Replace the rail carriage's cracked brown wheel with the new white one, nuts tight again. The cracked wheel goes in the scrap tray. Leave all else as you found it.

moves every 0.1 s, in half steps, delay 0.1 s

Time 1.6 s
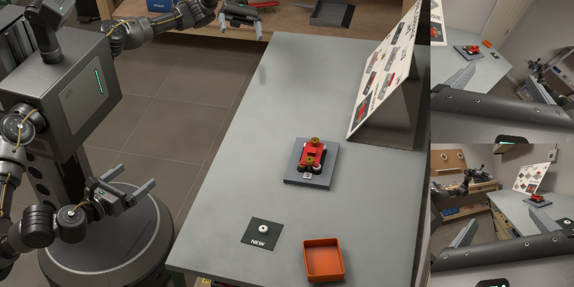C543 R420774524565507576576489436110e321803486 L493758653506512401409460490110e453793751

hold
R500496500 L500496500
R500488500e500488500 L500488500e500488500
R500476500e500476500 L500476500e500476500
R500462500e500462500 L499462501e500464500
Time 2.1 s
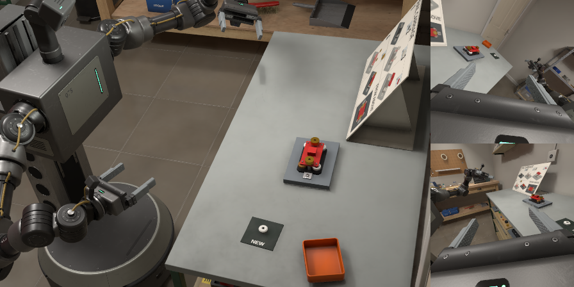C543 R420771524565507576576489436110e321801486 L493756653506512401409460490110e453790751

R499452501e501456499 L499452501e501456499
R499448501e501454499 L499448499e503452497
R500454500e501456499 L499454499e501456499
R500458500e500458500 L500458500e500458500
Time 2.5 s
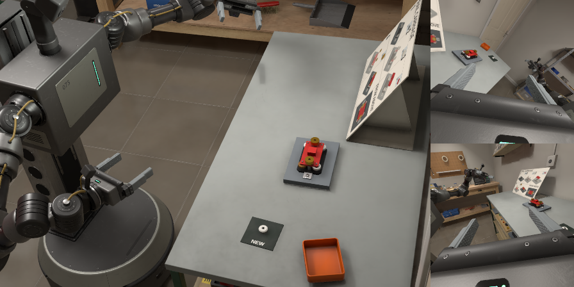C543 R420762524565507576576489436110e321792486 L492746653506512401409460490110e454781751

R500458500e500458500 L500458500e500458500
R500458500e500458500 L500458500e500458500
R500460500e500460500 L500460500e500460500
R500460500e500460500 L500458500e500460500
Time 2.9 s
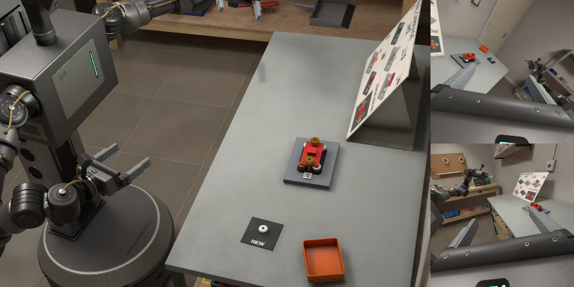C543 R420753524565507576576489436110e321783486 L492738653506512401409460490110e454773751

R500458500e500460500 L500458500e500458500
R500460500e500460500 L500460500e500460500
R500462500e500462500 L499462501e499462501
R500462500e499462501 L500462500e500462500
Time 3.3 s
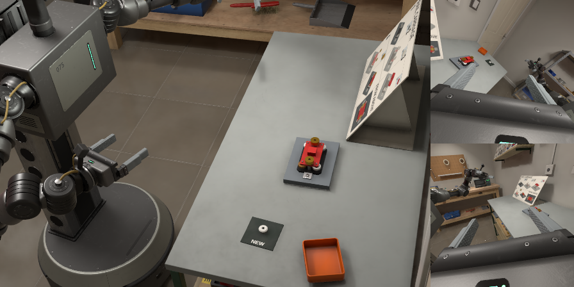C543 R420745524565507576576489436110e321775486 L492730653506512401409460490110e454765751

R500462500e499462501 L500462500e500462500
R500458500e500458500 L500458500e500458500
R500458500e500458500 L500458500e500458500
R497458500e500458500 L500458500e500458500
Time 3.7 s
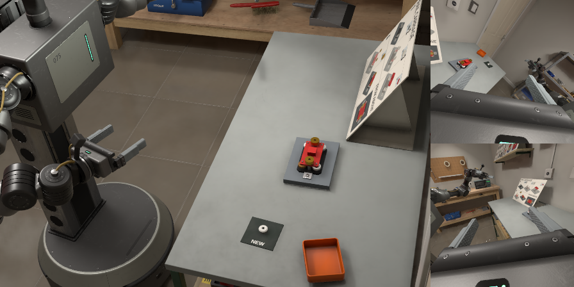C543 R420737524565507576576489436110e321767486 L493722653506512401409460490110e454757751

R499458501e499458501 L500458500e500458500
R500462500e499458501 L499462501e497460503
R500470500e496464501 L499470501e496466504
R500484500e496478501 L500484500e497480503
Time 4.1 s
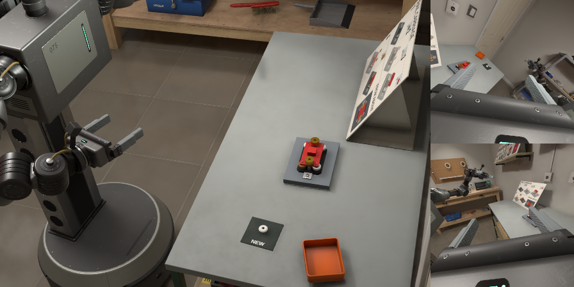C543 R420730524565507576576489436110e321759486 L492714653506512401409460490110e453749751

Re499494501
hold
hold
hold
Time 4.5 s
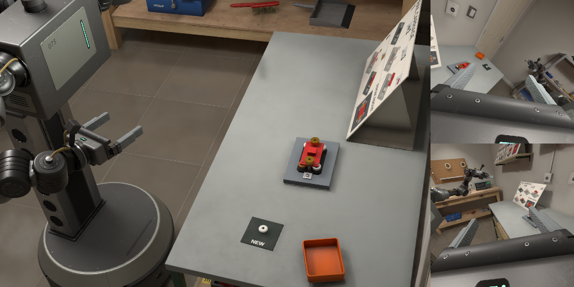C543 R420729524565507576576489436110e321758486 L493713653506512401409460490110e453748751

hold
B501500500
B507500502
B518500504
B532500507
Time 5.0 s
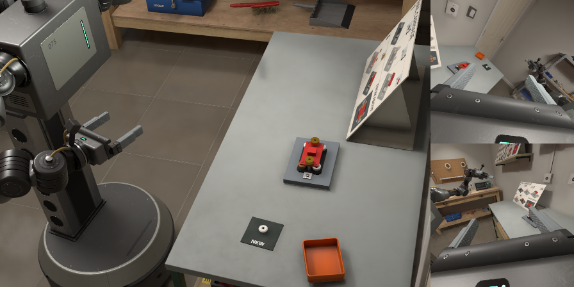C543 R421729524564507576576488436110e324758485 L493713653506512401409460490110e455748751

B544500510
B554501513
R506502497 B560501515
B564501515
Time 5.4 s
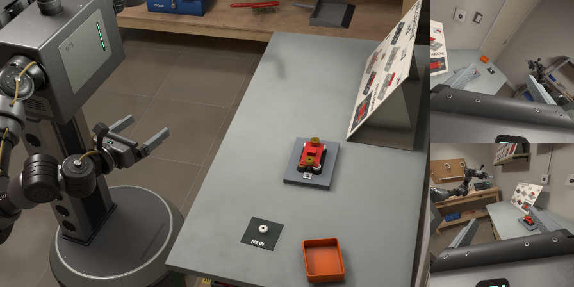C543 R443729518562507578578489439110e350758475 L511713649509512401409460486110e471748746

B564501514
B562501514
B556501513
B548501510
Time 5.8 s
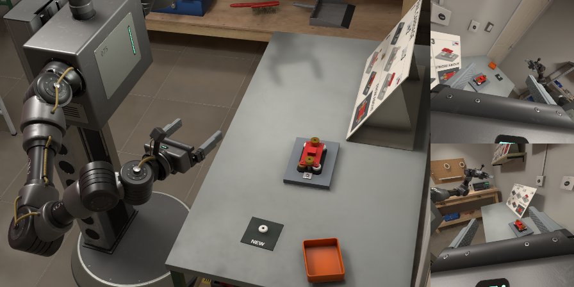C543 R473729512559507581581489442110e380758465 L535714645513512402410460483110e490748741

B537500508
B524500504
B511500503
hold
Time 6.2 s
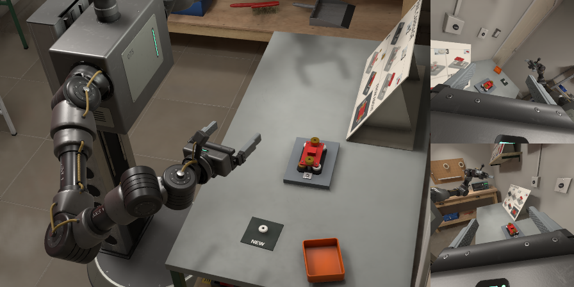C543 R489729509557507582582489444110e393758461 L548714644515512402410460481110e499748738

hold
hold
hold
hold
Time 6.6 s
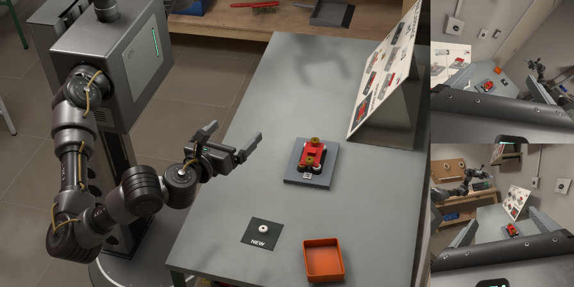C543 R488729509557507582582489444110e393758461 L547713644516512402410460481110e498748739

hold
hold
hold
hold
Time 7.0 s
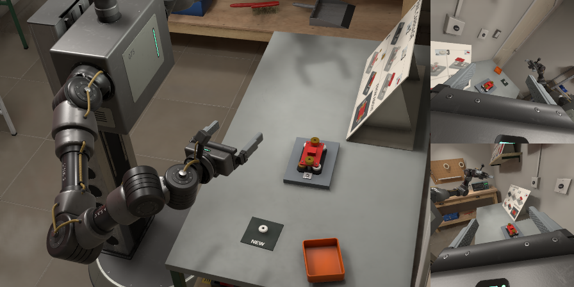C543 R488729509557507582582489444110e393758461 L547713644516512402410460481110e498748739

hold
L499508493504500499460
L498518483510500499460
L496532469517502498460
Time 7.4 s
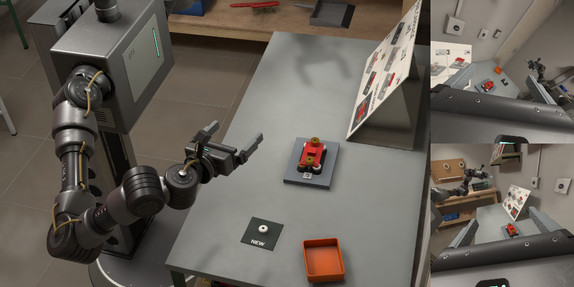C543 R488729509557507582582489444110e393758461 L547715643516514402410461480109e499747738

L497544457523502496460
L495558443530502495460
L492566434536502495467
L492570432539504495500e542464448
